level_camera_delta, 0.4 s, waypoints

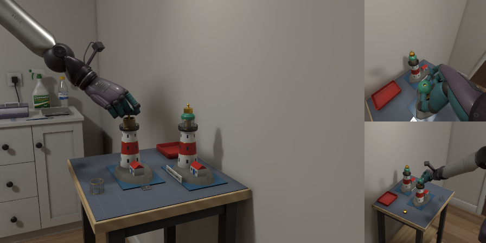R -147 178 893, 38 80 46, 77 0 -64, 21, tips 16 22 107, 17 70 108, 6 44 65, -10 41 58, -21 40 53. Base. Camera 346, 0 22 98, 100 -1 0

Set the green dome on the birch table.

R472474492500502500485t500502499i501495499m500500500r500501500l500501499 B500500500
